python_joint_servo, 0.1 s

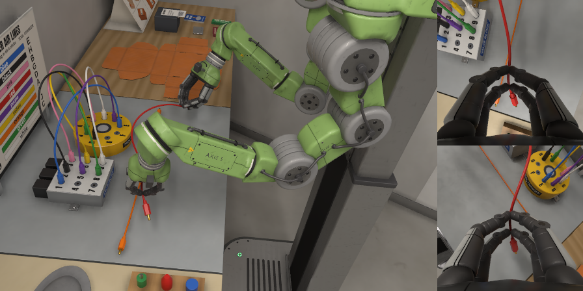R joints 20 -25 12 131 71 -119 60, 401 -177 119, 47 37 -80, 81 -55 22, 0, tips 19 -4 147, 18 6 148, -18 8 148, -18 -7 148. L joints 14 -27 61 81 72 -134 55, 466 196 122, 22 -33 -92, -96 -22 -15, 0, tips 18 3 147, 18 -7 148, -18 -8 148, -18 7 148. Torso joints 792. Base. Camera 306 867 839, -2 -76 -64, -99 -5 9
right.servo_j([0.350, -0.430, 0.217, 2.292, 1.245, -2.074, 1.053])
right.gripper.move(0.000)
right.move_thumb(0.019, -0.004, 0.147)
right.move_index(0.018, 0.006, 0.148)
right.move_middle(-0.018, 0.008, 0.148)
right.move_ring(-0.018, -0.007, 0.148)
left.servo_j([0.243, -0.467, 1.060, 1.409, 1.259, -2.330, 0.951])
left.gripper.move(0.000)
left.move_thumb(0.018, 0.003, 0.147)
left.move_index(0.018, -0.007, 0.148)
left.move_middle(-0.018, -0.008, 0.148)
left.move_ring(-0.018, 0.007, 0.148)
torso.move(0.792)
base.move(0.000, 0.000, 0.000)

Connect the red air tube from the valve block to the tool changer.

right.servo_j([0.285, -0.428, 0.171, 2.291, 1.138, -1.814, 1.043])
right.move_thumb(0.019, 0.018, 0.134)
right.move_index(0.018, -0.026, 0.128)
right.move_middle(-0.018, -0.024, 0.128)
right.move_ring(-0.018, 0.025, 0.128)
left.servo_j([0.313, -0.423, 1.005, 1.396, 1.316, -2.197, 0.883])
left.move_thumb(0.018, -0.019, 0.134)
left.move_index(0.018, 0.024, 0.129)
left.move_middle(-0.018, 0.023, 0.129)
left.move_ring(-0.018, -0.024, 0.129)
